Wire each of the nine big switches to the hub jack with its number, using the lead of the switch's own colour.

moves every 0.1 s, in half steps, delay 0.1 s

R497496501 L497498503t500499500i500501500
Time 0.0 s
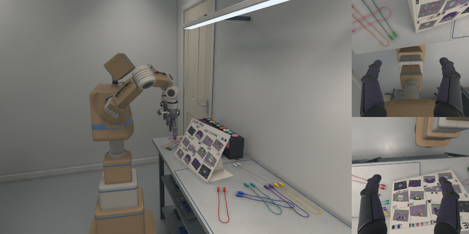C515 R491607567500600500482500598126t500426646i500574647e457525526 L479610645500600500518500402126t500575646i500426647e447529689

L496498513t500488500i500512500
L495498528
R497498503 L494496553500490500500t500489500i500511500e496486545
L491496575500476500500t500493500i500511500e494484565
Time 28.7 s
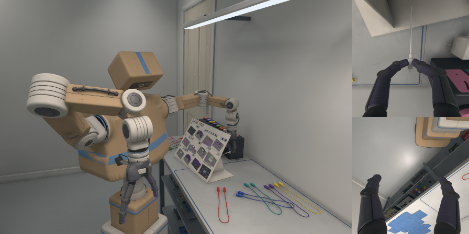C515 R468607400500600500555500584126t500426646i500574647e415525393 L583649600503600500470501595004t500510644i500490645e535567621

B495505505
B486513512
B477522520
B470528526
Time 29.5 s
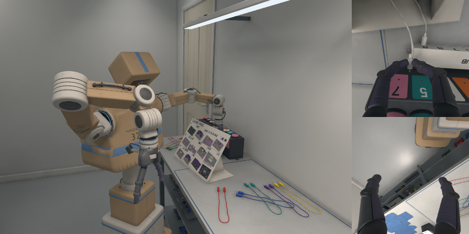C515 R474607427500600500546500589126t500426646i500574647e422525414 L567649638503600500460501592004t500510644i500490645e517567653

L499494491500500500500 B480518518
B490510509
hold
hold
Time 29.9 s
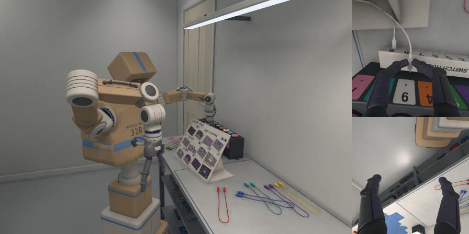C515 R475607440500600500541500591126t500426646i500574647e424525424 L557649656503600500455502589004t500510644i500490645e507567668

hold
hold
R494496505 L510496509503508503500
L528494511505516506500
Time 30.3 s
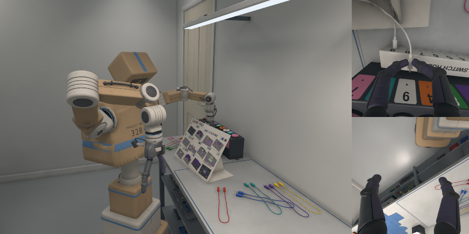C515 R476608439500600500541500591126t500426646i500574647e424525424 L557649655502600500455501589004t500510644i500490645e507567668

L536496511501516503500
L532498510498512499500
L517496507498508499500
hold
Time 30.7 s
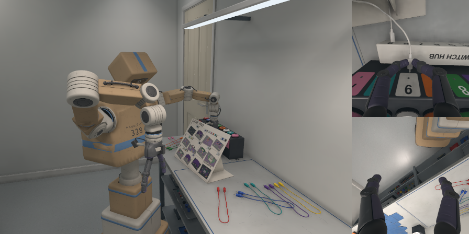C515 R476608439500600500541500591126t500426646i500574647e424525424 L565649658500600500465500594004t500510644i500490645e514565662

hold
hold
L499496497
L503496499
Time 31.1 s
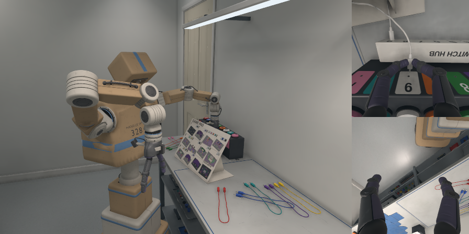C515 R475607440500600500541500591126t500426646i500574647e424525424 L565649658500600500467500594004t500510644i500490645e515565662

L507496498
L509496499
L507496498
L506496500
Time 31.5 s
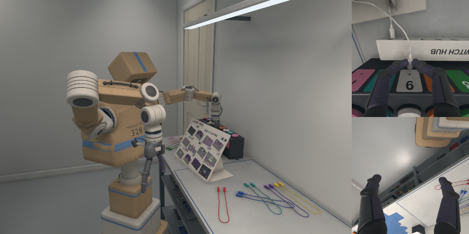C515 R476608439500600500541500591126t500426646i500574647e424525424 L567649658500600500467500594004t500510644i500490645e516564660

L508496502
L508496502
L508496501
L508496501
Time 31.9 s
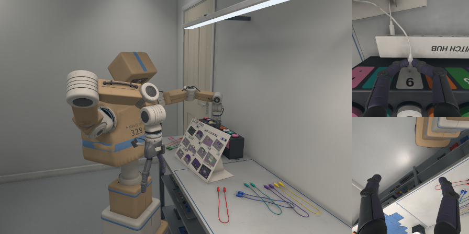C515 R476607439500600500541500591126t500426646i500574647e424525424 L569649659500600500466500594004t500510644i500490645e518564658

L510496501
L510496501
L512496502499500497500
L514496502
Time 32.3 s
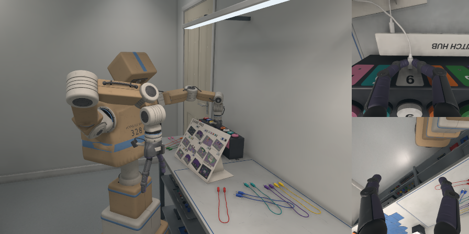C515 R475607439500600500541500591126t500426646i500574647e424525424 L571649659499600500466500594004t500510644i500490645e520564656

L518496504
L516498503
L518498504
L522498505
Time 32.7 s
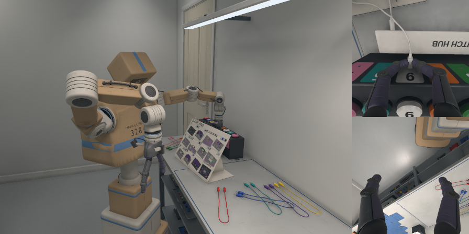C515 R475608439500600500541500591126t500426646i500574647e425525424 L572648659499600500466500594004t500510644i500490645e523564653

hold
hold
L501500503501500498500
hold
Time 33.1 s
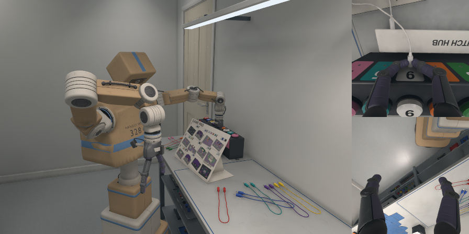C515 R475608439500600500541500591126t500426646i500574647e425525424 L573648660499600500466500594003t500510644i500490645e524565651

hold
hold
hold
hold
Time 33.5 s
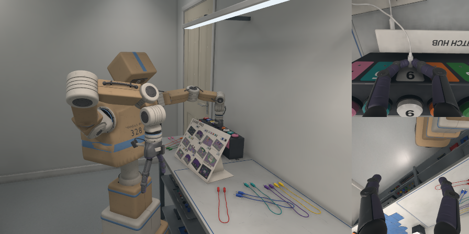C515 R475608439500600500541500591126t500426646i500574647e425525424 L573648659499600500466500594003t500510644i500490645e523564652

L502500501t500479489i500530482
L500498500t500496499i500506498
L498486499499500497500t500502500i500499500
L495472503499500496500t500503500i500498500
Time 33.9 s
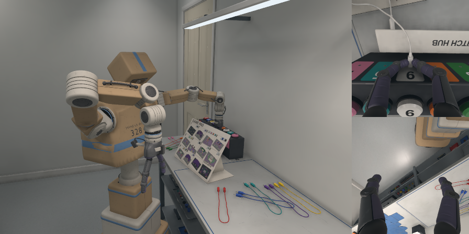C515 R475608439500600500541500591126t500426646i500574647e424525424 L573648659499600500466500594005t500511645i500490645e523564653

L491464514501500496500
L486468525501500496500t500503501i500496501
L485484533502500494500t500503501i500496501
L484500539504502493500i500496501
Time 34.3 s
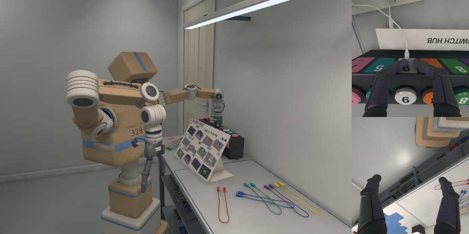C515 R476607440500600500541500591126t500426646i500574647e424525424 L572642663502600500466501594010t500514645i500488645e519562657

L473508538505512491500t500502501
L457510530504526489500
L436512522501546484500t500501500
L424512509500562481500t500501500i500499500
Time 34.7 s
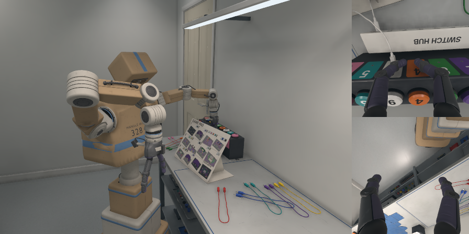C515 R476608440500600500541500591126t500426646i500574647e424525424 L566644671509600502476500597016t500517646i500484646e509565667

L418510501500576481500e381546552
L418508499497584482500e394524538
L423506499495588488500e415490523
L427506498494592492500e437458514
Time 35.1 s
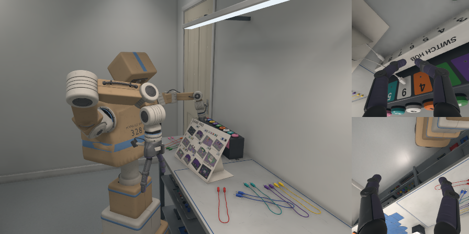C515 R475607440500600500541500591126t500426646i500574647e424525424 L550647672522597493530500595017t500517646i500483646e483574679

L429506499495594494500e462450509
L434504498497594497500
L432504497500594500500
L432508495505594504500e509468499
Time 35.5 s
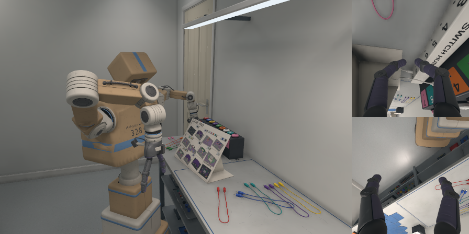C515 R476607439500600500541500591126t500426646i500574647e424525424 L535649671515596476585500553018t500517646i500483646e473566681

L433506493510592503500
L431506493513592500500
L425506493514590496500e482464496
L418506493516584495500
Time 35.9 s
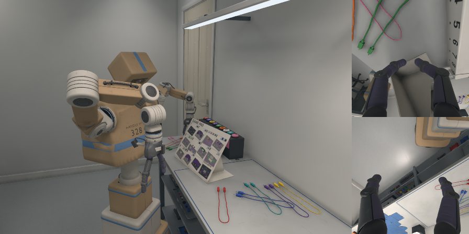C515 R476608439500600500541500591126t500426646i500574647e425525424 L520651670497598479599500484018t500517646i500483646e473560680

L412506493518578491500
L406508493516570488500
L406510493512544489500e417478490
L412512493507520492500e418492489
